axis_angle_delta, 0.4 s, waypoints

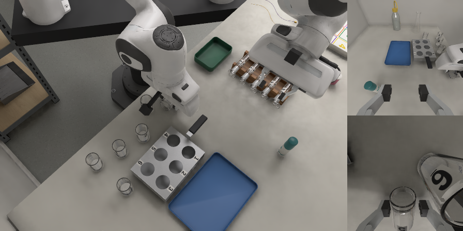R 592 51 822, 0 0 -100, -80 -61 0, 46. L 699 293 991, 57 -67 -47, -76 -65 0, 45. Camera 1028 -18 1589, -44 9 -89, 17 99 1

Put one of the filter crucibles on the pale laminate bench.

right position: -0.5 1.0 -0.2; rotation: -0.80 -0.60 -0.02 24.0
left position: 0.0 0.0 0.0
